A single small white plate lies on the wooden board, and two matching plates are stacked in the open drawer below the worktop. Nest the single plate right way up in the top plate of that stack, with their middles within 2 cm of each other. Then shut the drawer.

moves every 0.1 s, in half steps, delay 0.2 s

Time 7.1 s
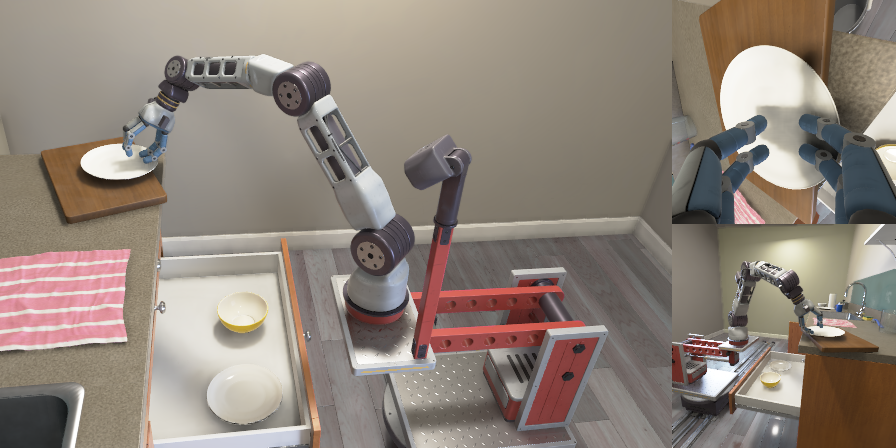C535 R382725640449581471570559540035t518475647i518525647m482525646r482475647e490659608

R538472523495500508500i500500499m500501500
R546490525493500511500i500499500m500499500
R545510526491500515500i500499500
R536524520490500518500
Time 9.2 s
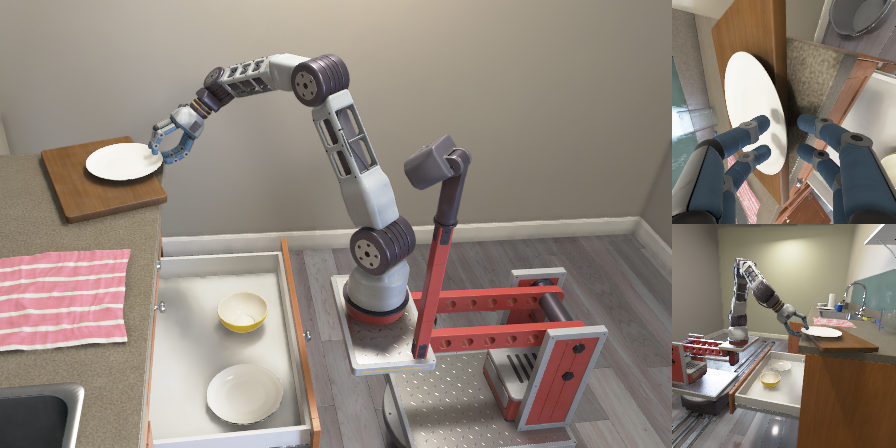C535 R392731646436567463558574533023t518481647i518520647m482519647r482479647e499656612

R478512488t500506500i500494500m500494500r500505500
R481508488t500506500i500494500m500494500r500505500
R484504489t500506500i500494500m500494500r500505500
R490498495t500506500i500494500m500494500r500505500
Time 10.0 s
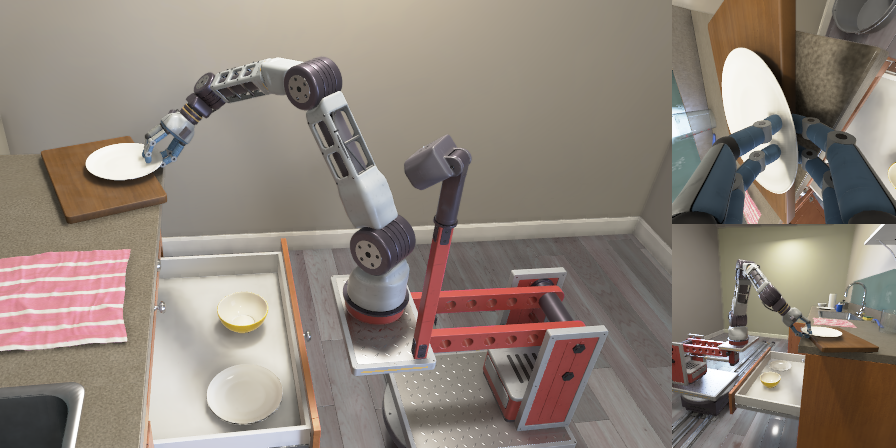C535 R387732643436567463558574533001t518492647i518509648m482510648r482490647e496657612

Rt500502499i500496498m500495498r500501499
R500496500t500512495i500480491m500480491r500515492
R503494501t500521489i500467481m500467480r500528482
R507480503499500503500t500526484i500461473m500460472r500537474
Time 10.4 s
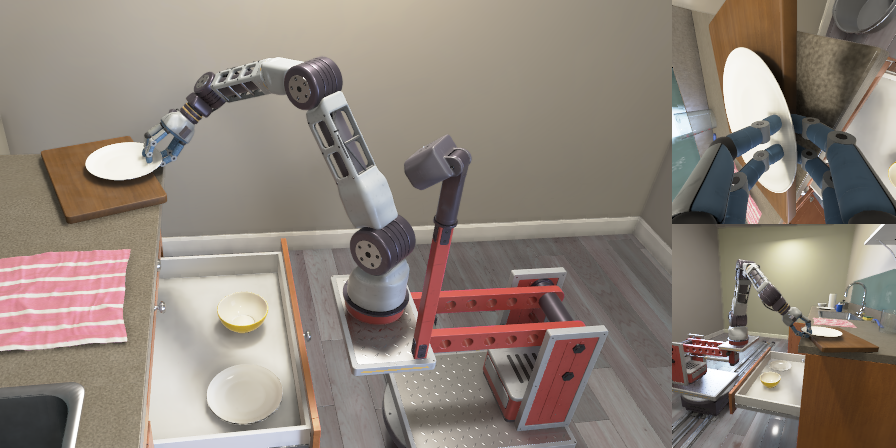C535 R387732643436567463558574533000t518492646i518507647m482508647r482492646e496657611

R510464505496500505500
R515448509495500508500i500463474m500463473r500537474
R516436511495500508500i500464475m500465475
R519428512496500509500r500536475
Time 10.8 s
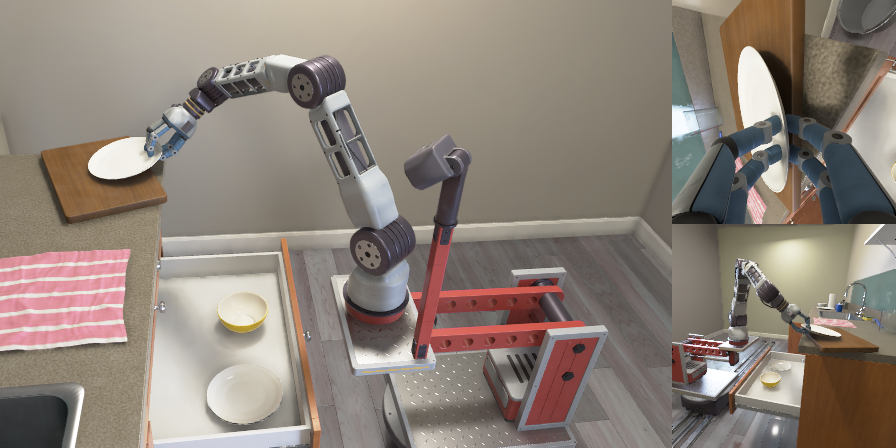C535 R389725644433564462556577531000t518493646i518505646m482504646r482493646e499656611

R520426513495500510500i500465476m500467477
R522426512493500511500
R519428512493500511500
R516438511494500509500t501527483i500466477m500468478
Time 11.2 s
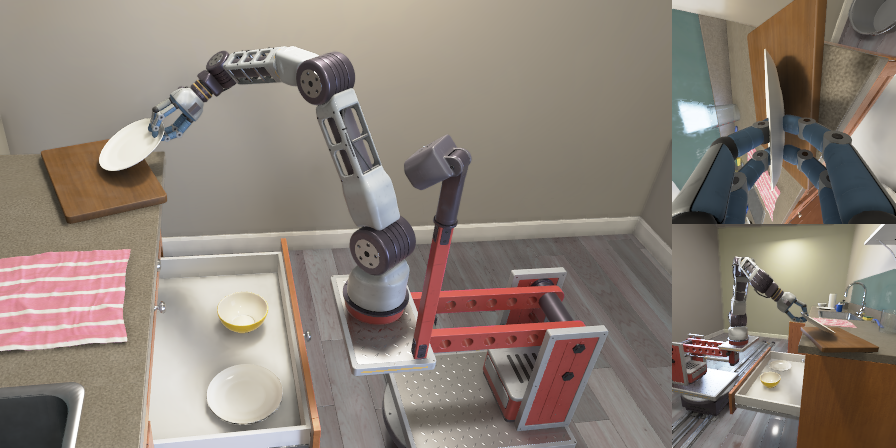C535 R393710647429558460551581529000t518492646i518504645m482503645r482492646e504653610

R514448508495500508500
R508472505
R503488501
Rt500527483m500469479r500536474
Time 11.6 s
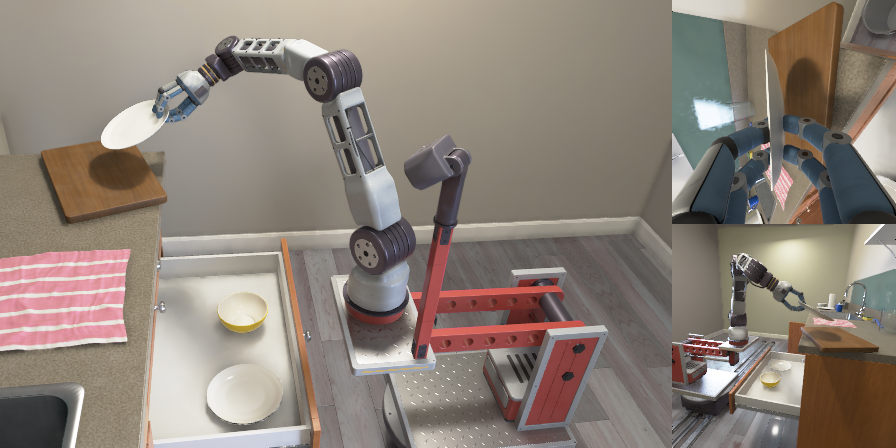C535 R395699648427554459547584527000t518492646i518504645m482503645r482492646e507651609

hold
R504500500499498503500
R520500490498490504500
R539500476498482501500
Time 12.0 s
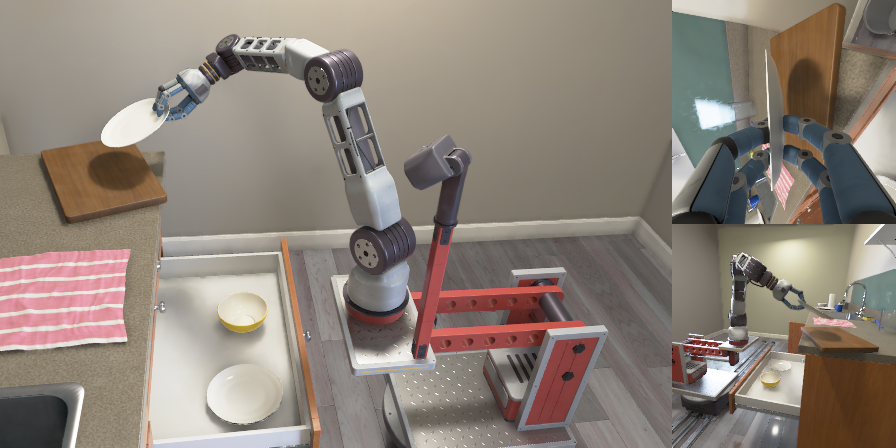C535 R396700648427554458546584527000t518492646i518504645m482503645r482492646e507651609

R562500459498474501500
R578500451498468501500i500467478m500469481r500537474
R585504447498464501500
R587508443498460501500
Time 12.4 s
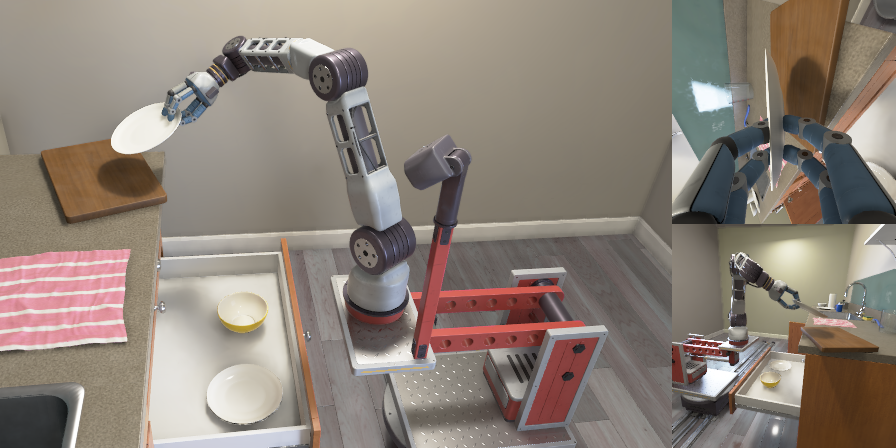C535 R407700640435553446541585534000t518492646i518504645m482503645r482492646e512649607

R585512440498460501500t501528482r500537473
R582518439498460501500
R577526438498460501500
R573534436500462500500
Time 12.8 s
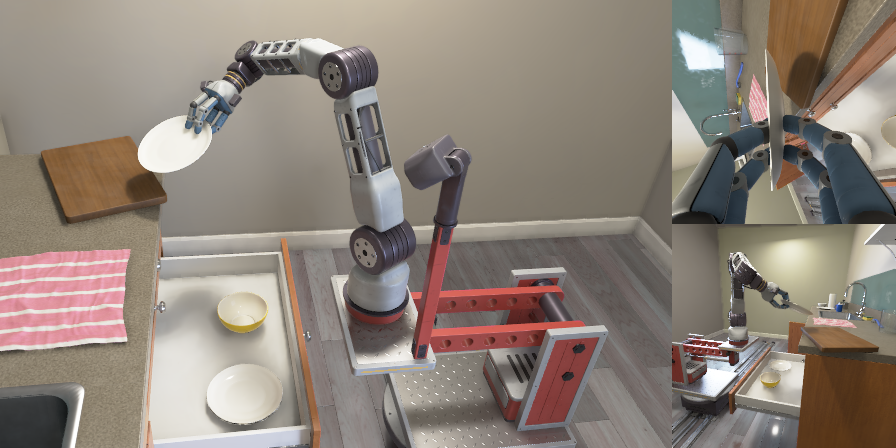C535 R425703627452553430530585544000t518492646i518504645m482504645r482492646e516646604

R569542433500462500500
R565548431498462501500
R558558431497462499500
R551566430499464498500m500470481
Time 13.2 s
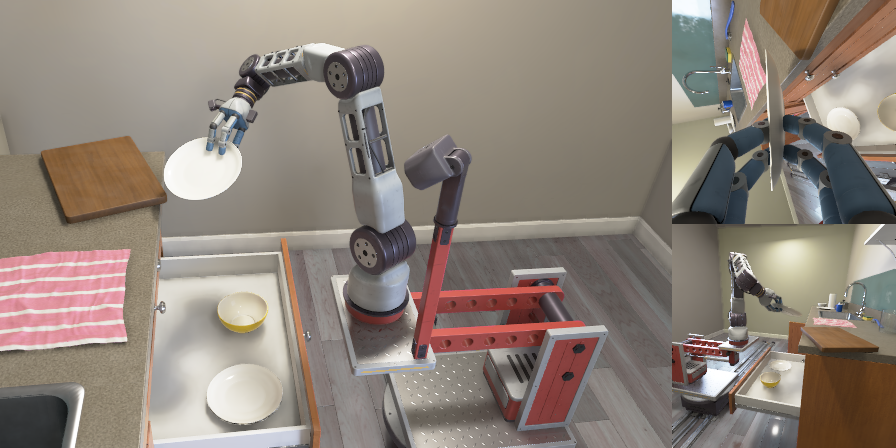C535 R440711613472553420517585550000t518492646i518504645m482504645r482492646e519644600

R543574433499466498500
R535578436500468500500
R526582436498472501500
R520584438498474501500
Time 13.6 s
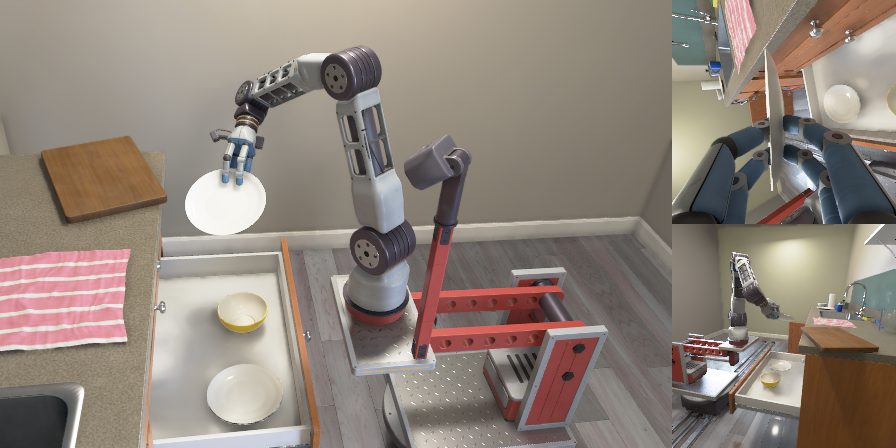C535 R451729597494553416503585553000t518492646i518504645m482504645r482492646e515645598

R513588442499476498500
R508592445499480498500
R504594446500482500500t500528481i500467479m500471482r500537472
R502594447500482500500
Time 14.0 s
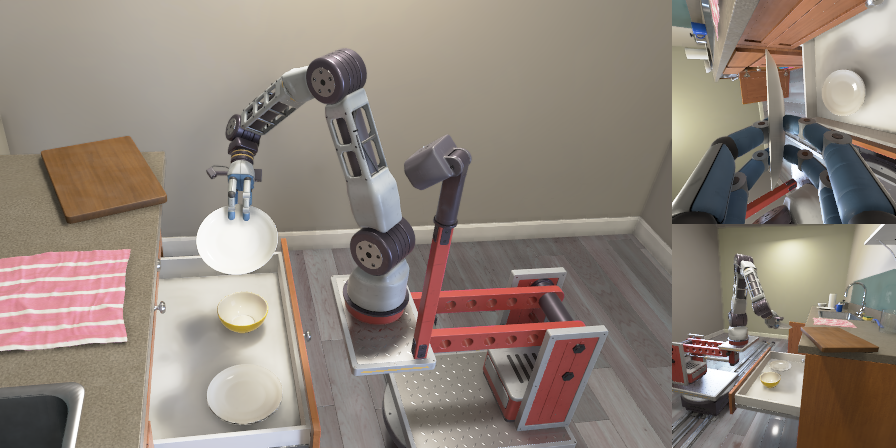C535 R454745586507553416495585553000t518492646i518504645m482504645r482492646e506648600

R500594448498482501500
R499594449498482501500
R499594449500482500500
R499594449500484500500
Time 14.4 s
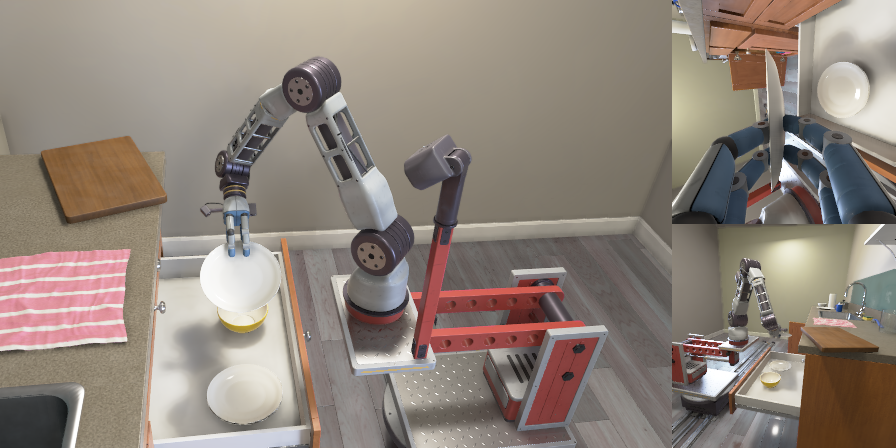C535 R454766575518553417488585552000t518492646i518504645m482504645r482493646e491656601

R498594447500484500500
R498596447500484500500t501529480m500471483
R499596449500482500500
R499594449498482501500
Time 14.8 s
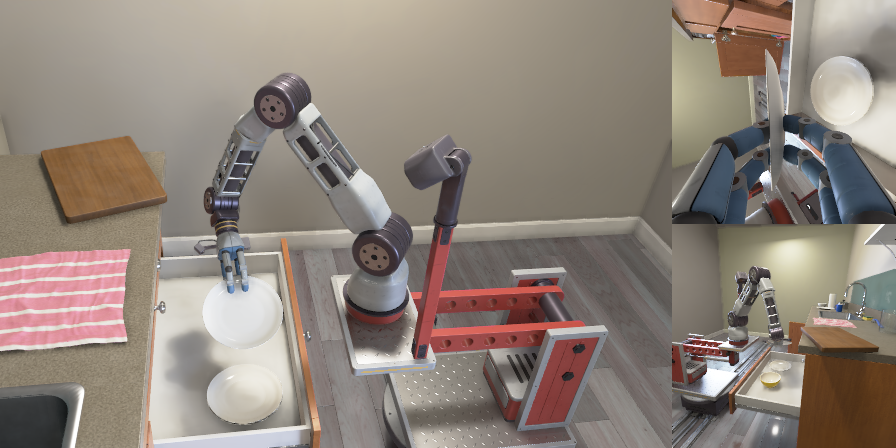C535 R454786564529553420482585550000t518492646i518504645m482504645r482493646e474668599

R499590449498484501500
R499586453500486500500
R500568462500488500500
R499548472500490500500m500472484r500538471
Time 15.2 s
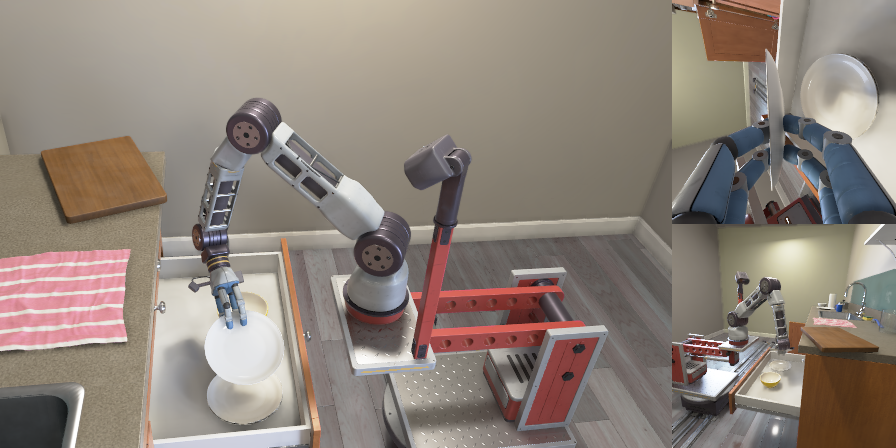C535 R454806554538553425475585547000t518492646i518504645m482504645r482493646e459683594

R500524486
hold
hold
hold
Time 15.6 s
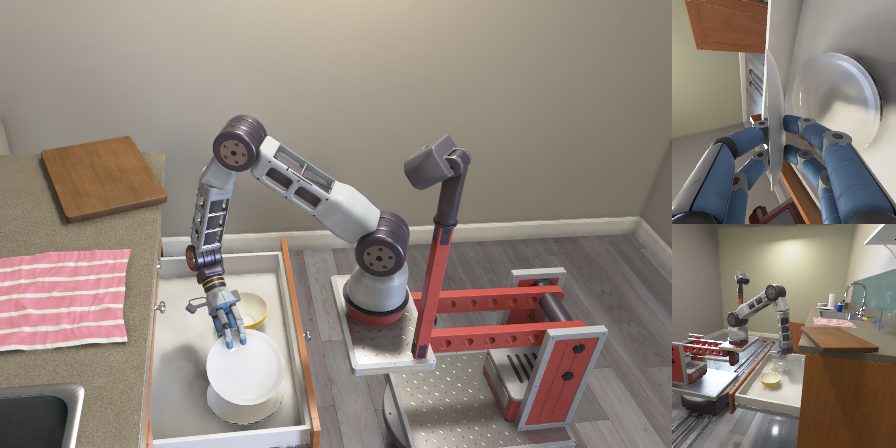C535 R454812550541554427473584547000t518492646i518504645m482504645r482493646e455689590

hold
R498516501496500498500i500468480
R496534500
R496546500499500498500
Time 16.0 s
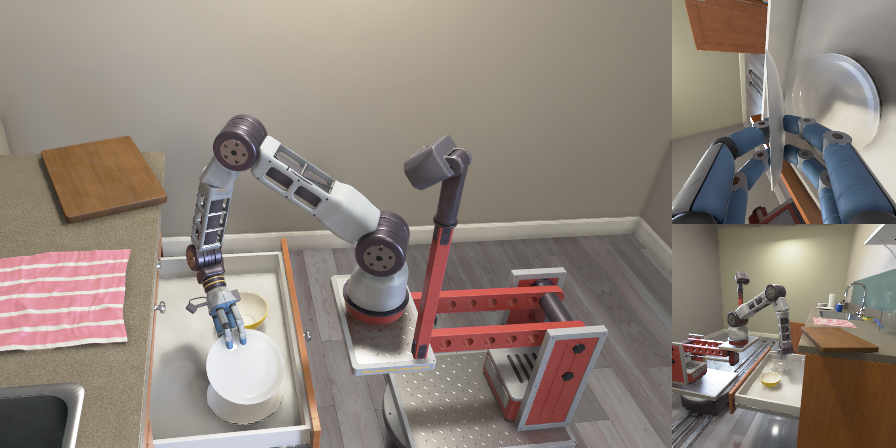C535 R454815550542553426474585546000t518492646i518504645m482504645r482493646e454690591

R497546499503500501500
R498546501504500502500
R497542502508500505500
R496540505511500507500t500530479m500473485
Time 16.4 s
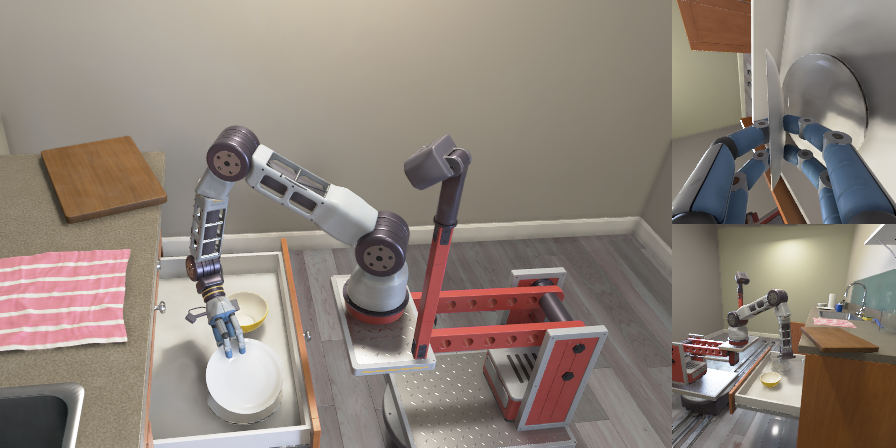C535 R453823550541555427473584548000t518492646i518504645m482504645r482493646e450698591

R496536505515500509500
R498534504515500509500
R499530503514500508500
R501530502514500508500m500471484
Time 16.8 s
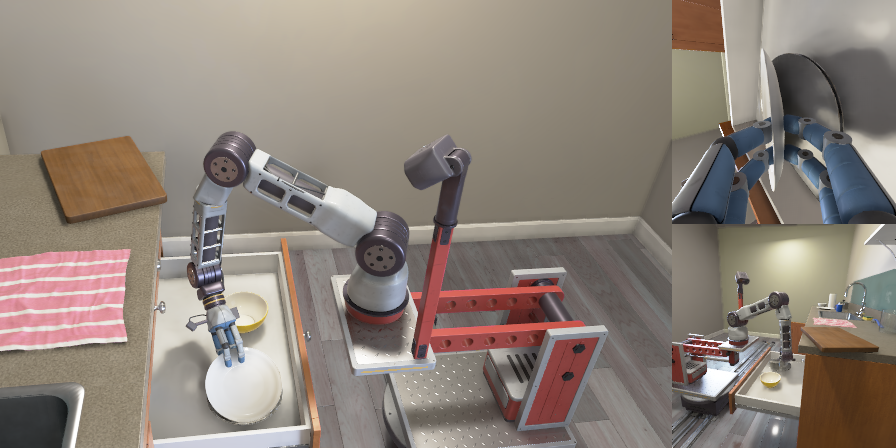C535 R452832551538564433468577556000t518493646i518505645m482504646r482493646e449700589

R501528502514500508500
R500524500511500507500i500467479m500469482r500538470
R500520500510500505500i500466478m499468480
R500512500
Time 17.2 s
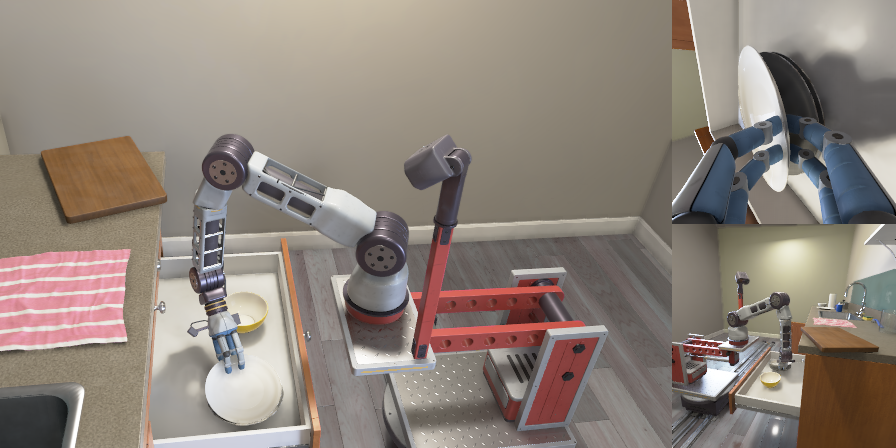C535 R452838552534572440464569563000t518494645i518506646m482507648r482494646e448701587

Rt501527481m499466478r500537471
hold
Ri499464477
Rt501521487i500472484m500473485r500529480
Rt500507496i500490496m500490496r500511495
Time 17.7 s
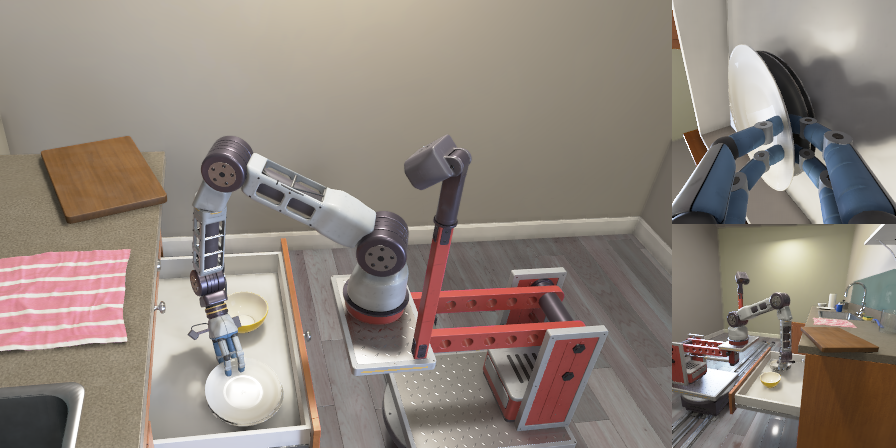C535 R452839552534574441464568564000t518495644i518506647m482507648r482494646e448701586

R500498500t500499500i500499500m500500501r500499500
R500496500i500500499m500501500
R498494501501500502500i500500499r500499500
R494496509t500500499i500500499m500501499r500499499
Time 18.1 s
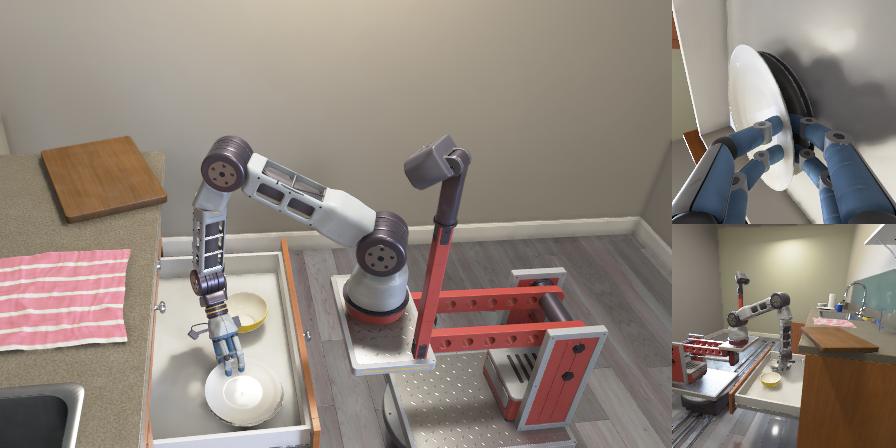C535 R452839552533574441464567564000t518493645i518509647m482509649r482492646e448701586

R492498517t500497500i500501500m500502499r500497500
R489500521t500492500i500507499m500507498r500493500
R488502522t500491501i500508499m500509498r500493501
R484504524i500508499
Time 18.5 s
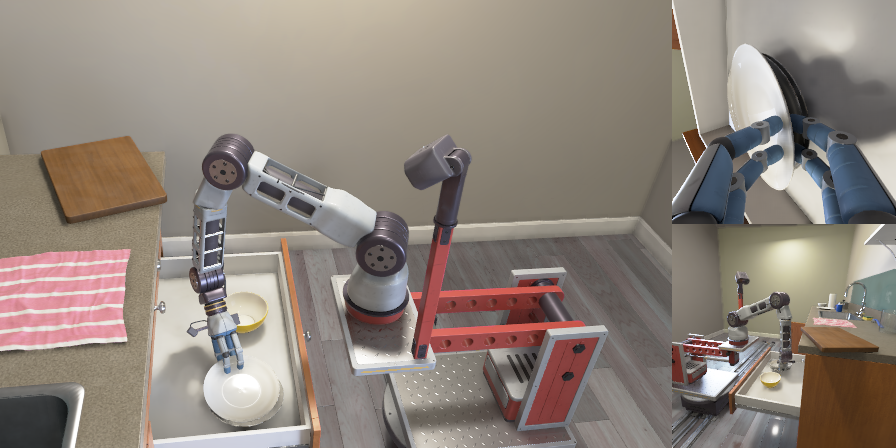C535 R451839555533574442463567565006t518489645i518512647m482512648r482490646e448700588

R485498526t500498501m500504499r500497501
R487478525m500501499
R488456519t500501501i500499499m500499499
R493436511504500502500i500498499m500498499
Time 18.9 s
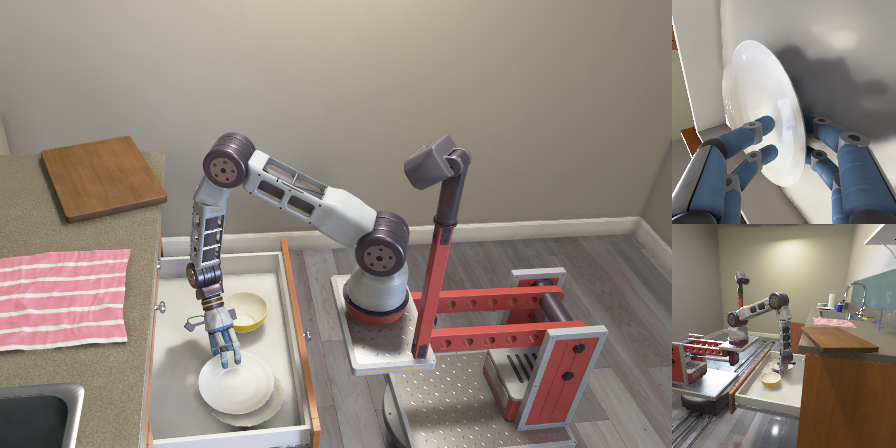C535 R448838560533574442463567564021t518484646i518520647m482520646r482485647e449700592

R498424504508500505500i500496499m500497500
R501416497510500505500
R501416494510500505500i500496500m500497501
R502428496509500504500
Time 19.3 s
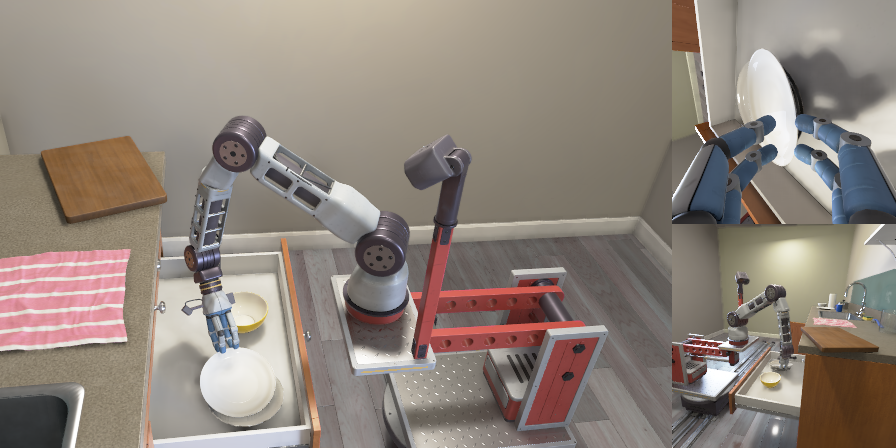C535 R447820561530578446461562568017t518484647i518518646m482517646r482485647e457685590

R502446496507500503500
R501472497
hold
R500500500
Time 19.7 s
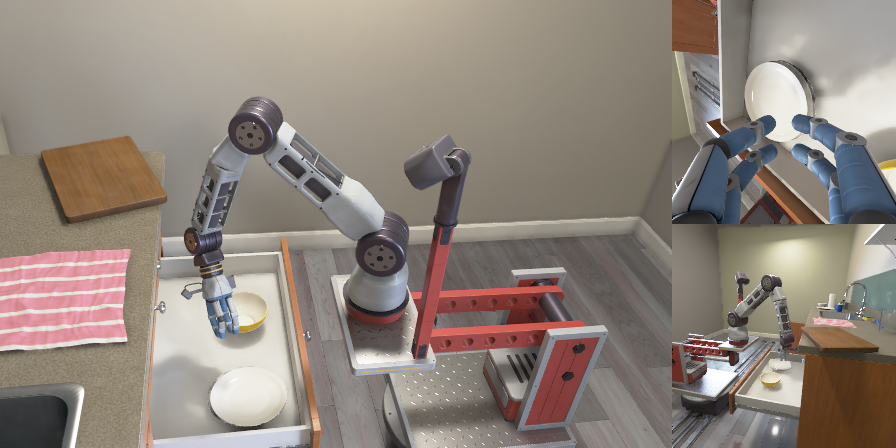C535 R447811560528581449460558571016t518484647i518516646m482516647r482484647e465674586

hold
R502500503t500502500m500498500r500502500
R513500520500506500500t500505500i500496500m500495500r500505500
R528498541503512501500m500495500
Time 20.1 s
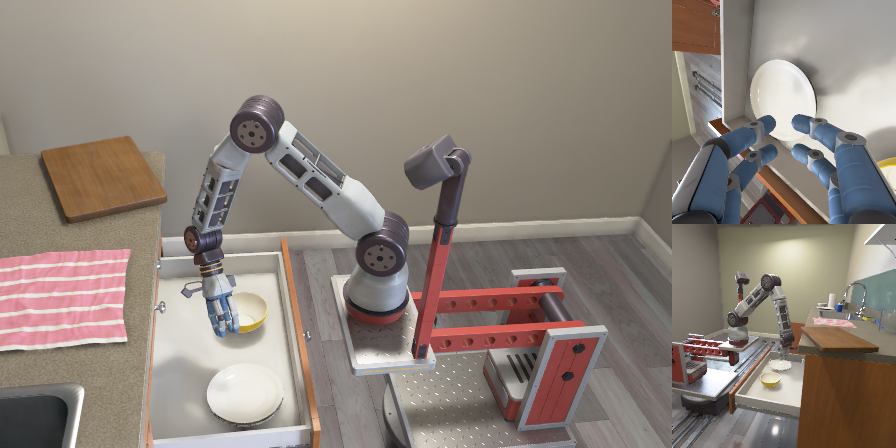C535 R447811561529581449460559571015t518485647i518516646m482516647r482485647e465674586

R545494564504520502500t500505500i500496500m500494500r500505500
R554494579504524502500t500505500i500496500m500494500r500505500
R561494589504526502500t500505500i500496501m500494500r500505500
R562494591504526502500t500505500i500496501m500495500r500505500
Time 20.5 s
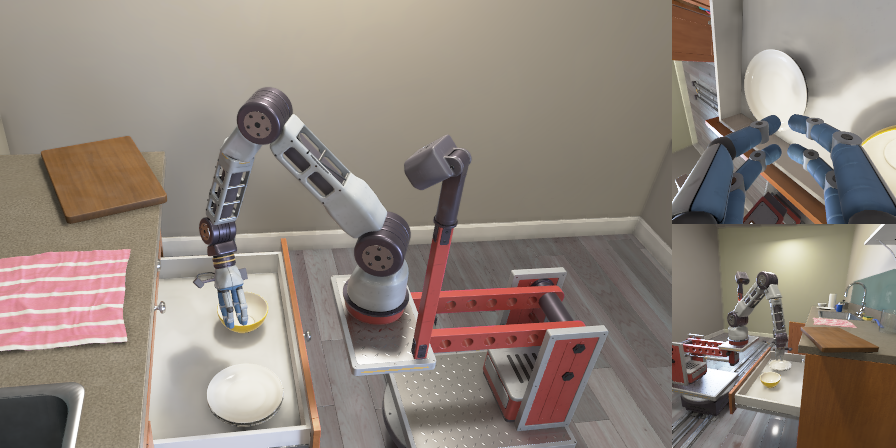C535 R456810573521582447469557576005t518491647i518512646m482509647r482490647e471670596

R562492591507528503500i500495500r500504500
R562494591507528503500t500501500i500497499m500497499r500503499
R563494590506526501500t500508496i500487494m500486494r500513494
R563494590504526502500t500510495i500485493m500483492r500516492
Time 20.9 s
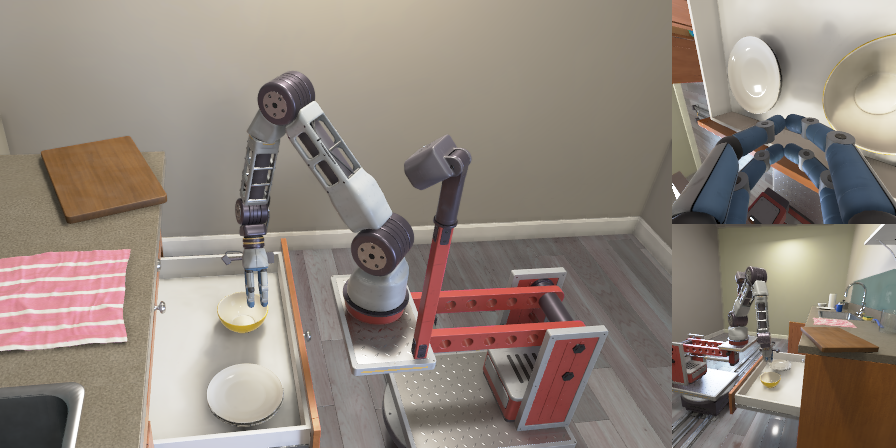C535 R470809594506585447486553583000t518495647i518508647m482507648r482493647e484665612

R561494589506528501500t500504498i500494498m500493497r500507497
R562494591506528501500i500495498r500506497
R562494591506526501500m500494497
R563494590507526503500t500503498m500494497r500506497
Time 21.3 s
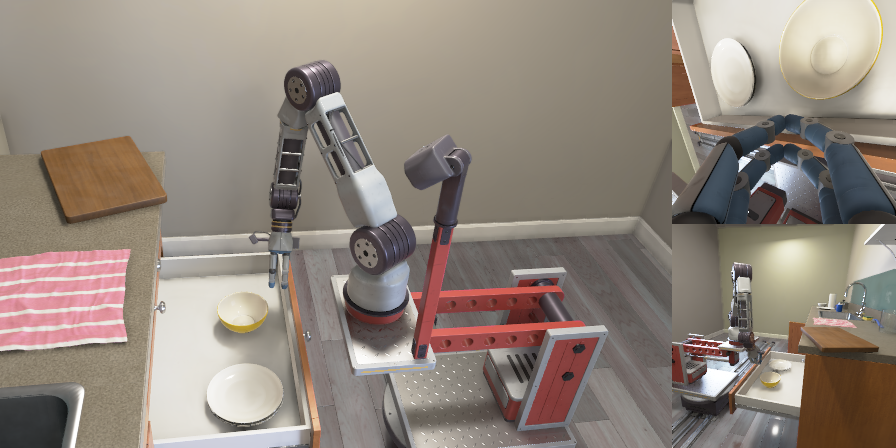C535 R481808611496586449501551586000t518495646i518507647m482506647r482494647e499663625

R561494589507526503500
R561494589506528501500i500495497r500506497
R560504588504526502500i500496498r500505498
R554516582504524502500t500503499m500495497
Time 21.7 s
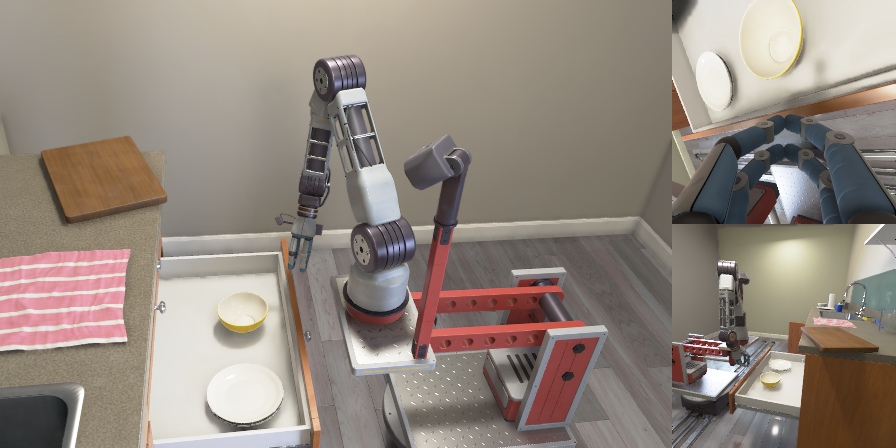C535 R494806630484588454517548586000t518495646i518507647m482506647r482494647e515662634

R536544562504520500500
R518568540504514500500
R502580518
R492580505
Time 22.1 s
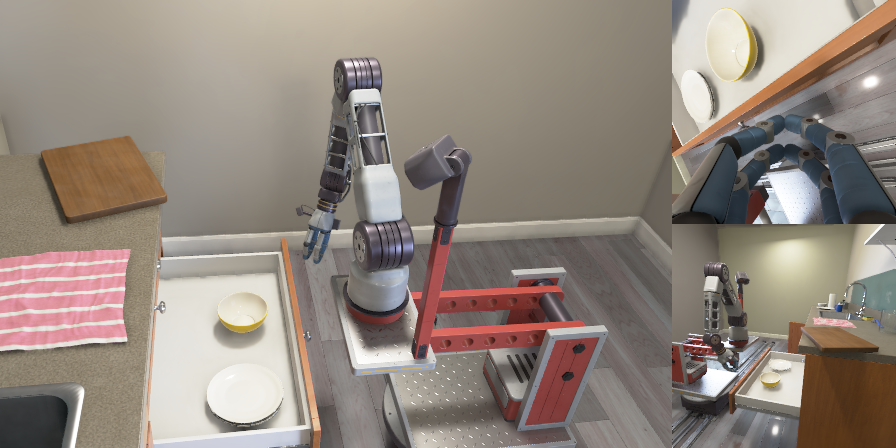C535 R502817644476588459529546584000t518495646i518508646m482506646r482493647e523669645

R482574497500500500500m500495498
R473564495
R465538493r500504498
R457516492
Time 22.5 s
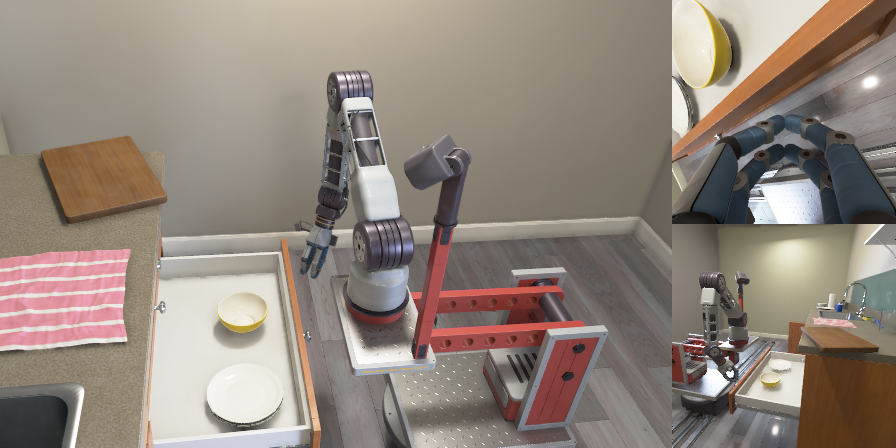C535 R499830644476588459529547584000t518495646i518508646m482506647r482493647e518682656

R445502492500506500500
R434500489498514501500r500504498
R413500486495524503500t501501499i500496498m500496498
R398500484493532504500
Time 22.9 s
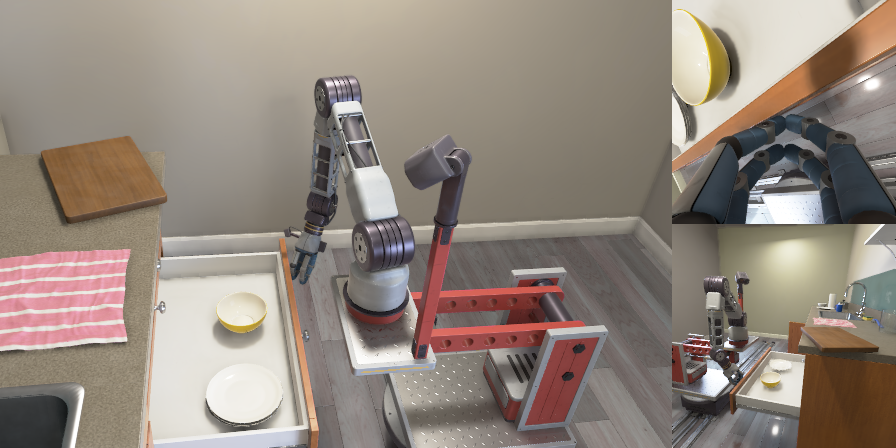C535 R488832642474588460532547582000t517496646i518508647m482506647r482493646e510684654

R390500482492536505500
R390500482492536505500
R390500482492536505500
R390500482492536505500
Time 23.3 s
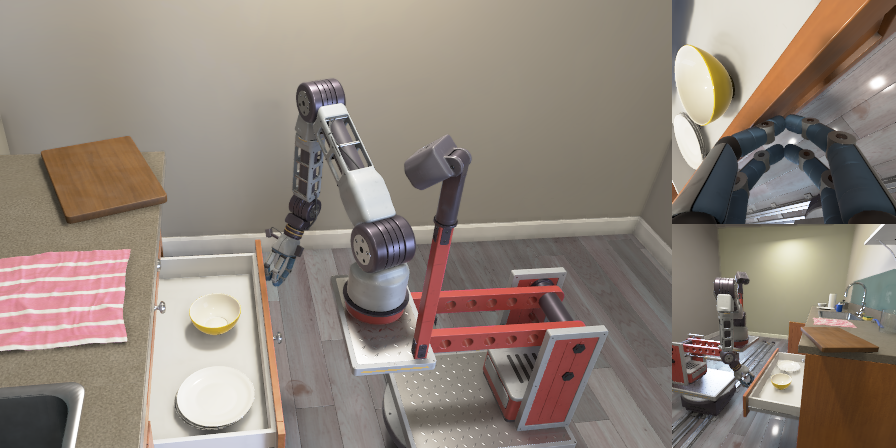C535 R466832638462585462549553570000t518496646i518508646m482506646r482493646e498687649

R390500482492538505500t501509494i500483491m500483490r500517490
R391500481493536507500t501518488i500470481m500470480r500529480
R391500481493536507500t501520487i500467478m500468477r500532477
R391500481494536506500t500512492i500477486m500477485r500522486
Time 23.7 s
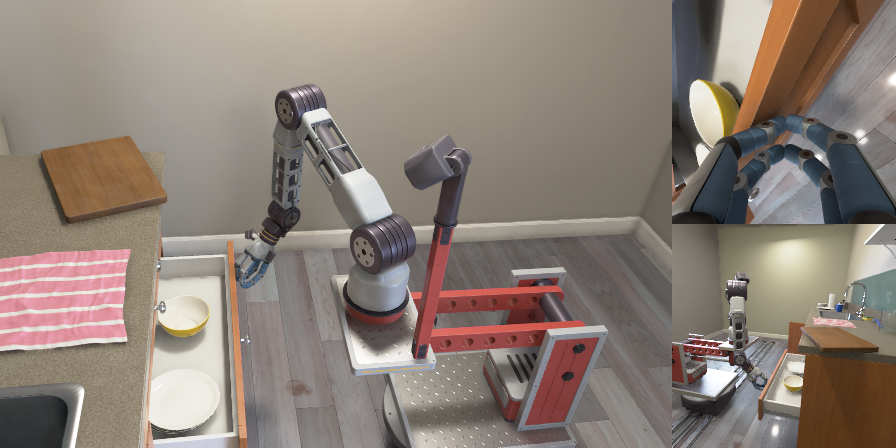C535 R443832635450581469563558552000t518498644i518508645m482505645r482495645e485689642

R390500482493536504500t500505496i500486493m500487492r500513493
R390502482492536505500t500498500i500496498m500497498r500502498
R390502482492536505500t501495501i500499500m500500499r500499500
R392500482494534506500t501502499i500492497m500492496r500507497
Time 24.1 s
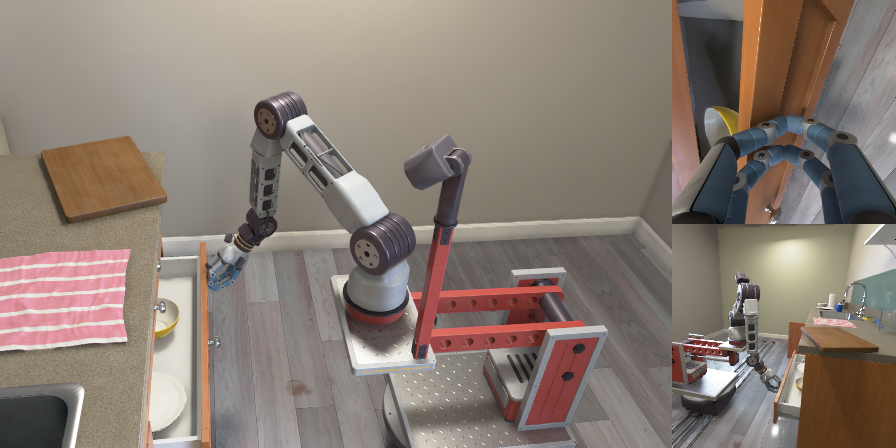C535 R421832631440577479571563531000t518497643i518508645m482506645r482495645e473692632

R402500483496528505500t500514493i500478488m500476487r500521488
R418500485495520503500t500524485i500466476m500463475r500532477
R439500489t500524486i500466476m500463475r500533477
R454500494i500466476r500533477
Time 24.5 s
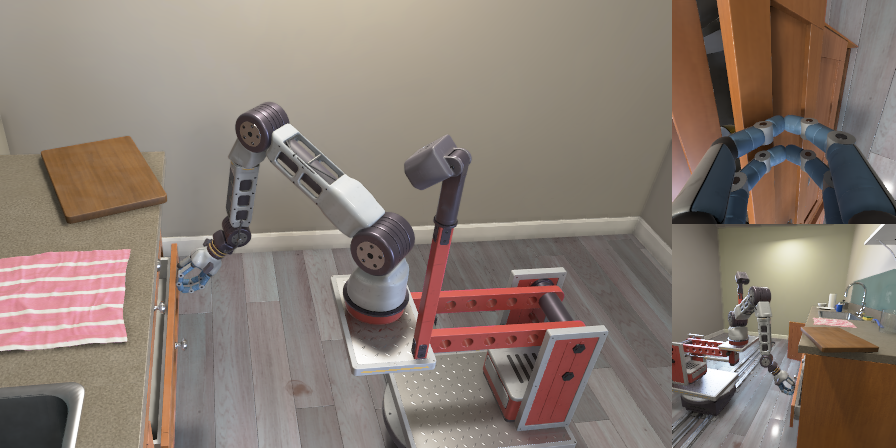C535 R401832627435575488573566514000t518496644i518506645m482506645r482496644e463695622

R464500494500502500500t500523486i500465476m500464475r500534477
R473500495t500523486m500464475
R486500497m500463475r500535476
Rt500520488i500468479m500466477r500530479
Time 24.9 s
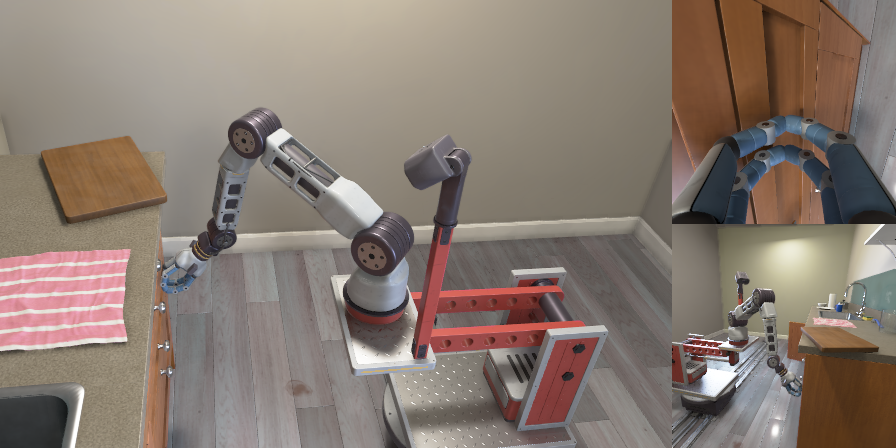C535 R393832626434575489574567512000t518498644i518507645m482506645r482497644e460697619

Rt500514492i500476486m500473484r500521487
Rt500507496i500486493m500482491r500511493
R500500500500500500500t500500499i500496499m500492497r500501499
Rt500498500i500499500m500495498r500498500
Rm500495498r500498500
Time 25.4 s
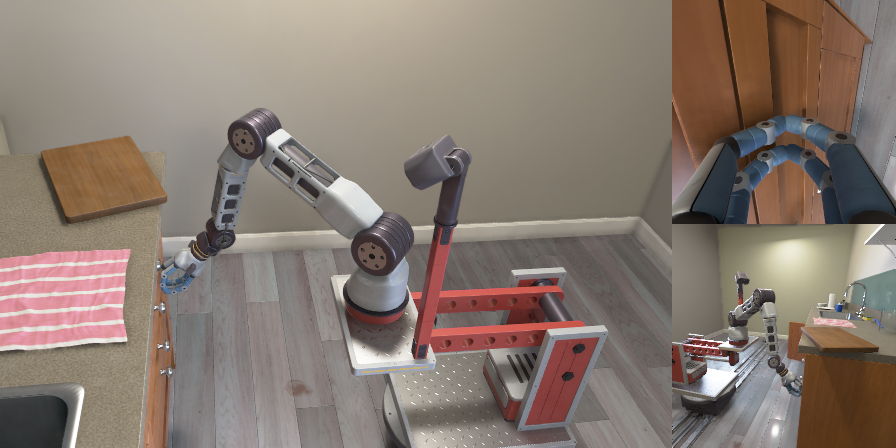C535 R393832626434574488573567512000t518495644i518507646m482508647r482497644e461697619

Rm500496498
hold
R500498500r500498500
R518492503t500494501i500505500m500503499r500491501
R542484507t500479502i500519502m500519501r500476503
R566476511t500471501i500528501m500530501r500467502
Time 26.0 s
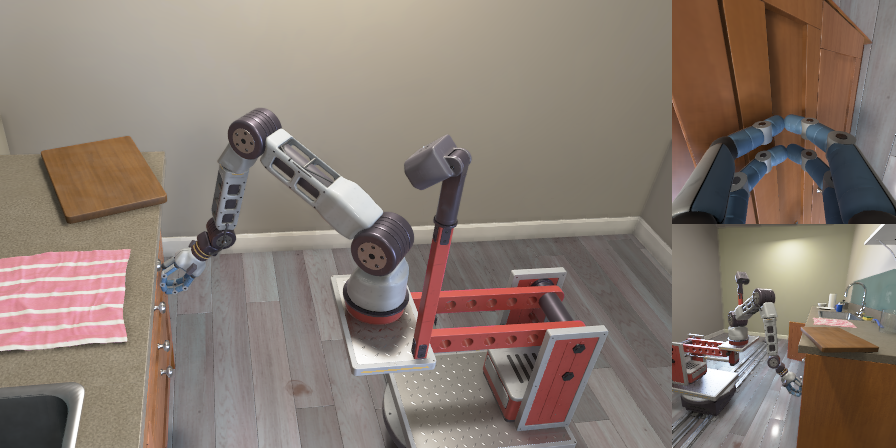C535 R395831626434574488573567512003t518491645i518510646m482509646r482492645e461696619

R577472513t500476501i500525501m500527501
R580470514i500515499m500515499
R577472513t500496500i500506499r500495499
R564476512i500501500m500501500
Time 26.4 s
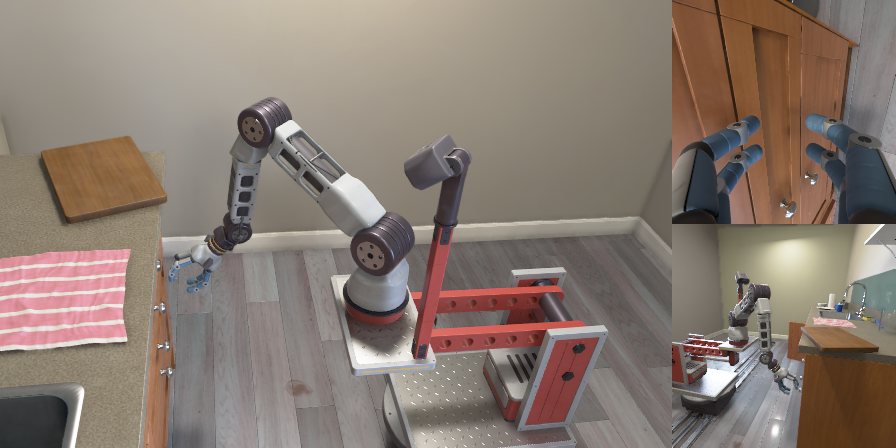C535 R409826629434574489573567512056t518464647i518535647m482537647r482463647e469688623

R547482508t500501500m500499500r500501500
R528492504i500499500r500501500
R511496503r500502500
Rm500499500
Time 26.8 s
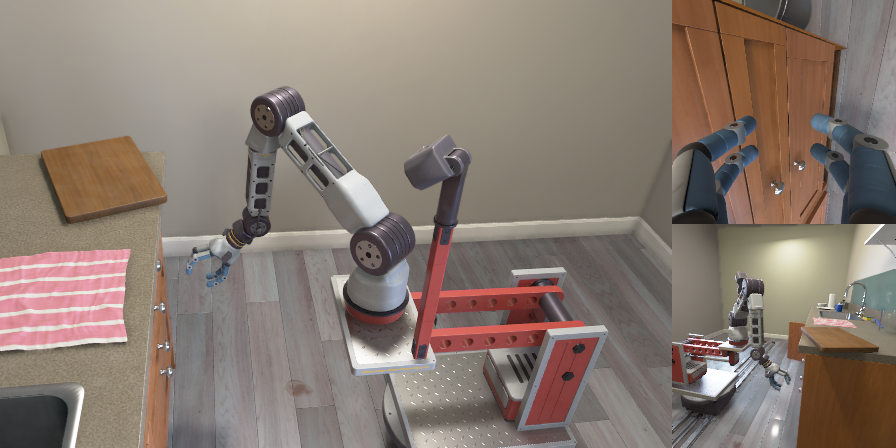C535 R420822631434574489573567512057t518464647i518536647m482537647r482463646e475683627

Rm500499500
hold
Rt500501500i500499500m500498500r500501500
hold
R499502503
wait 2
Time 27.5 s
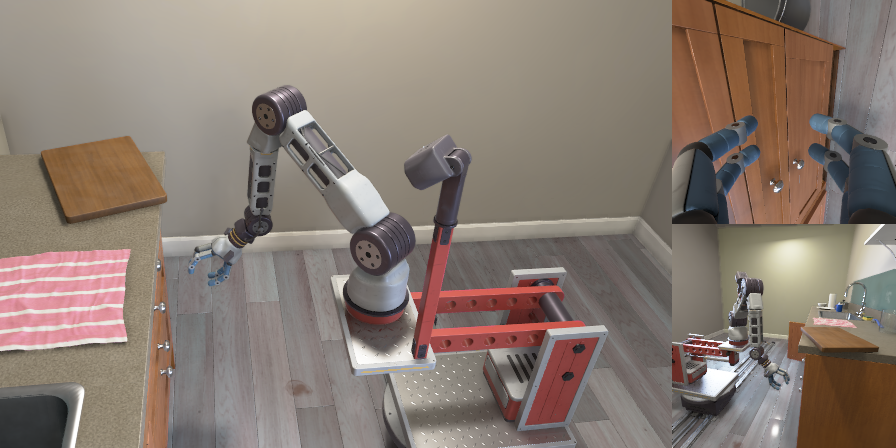C535 R419822631434574488573567512055t518465647i518535647m482535647r482464646e475683627

hold
hold
hold
hold
